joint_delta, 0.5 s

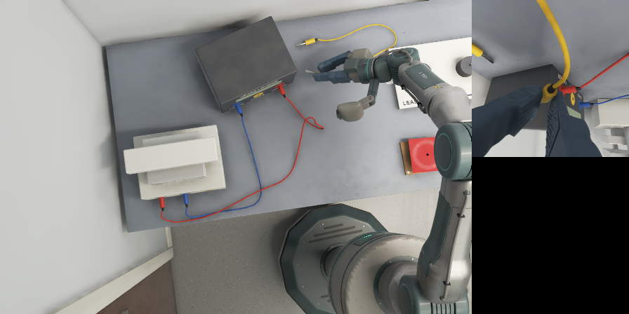R joints 9 46 98 -109 -54 57, 660 88 996, 25 73 -63, -88 45 16, 11. Torso joints 258. Base. Camera 336 393 2311, 11 -2 -99, -21 -98 -1

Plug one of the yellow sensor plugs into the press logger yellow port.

R411383748900655316495
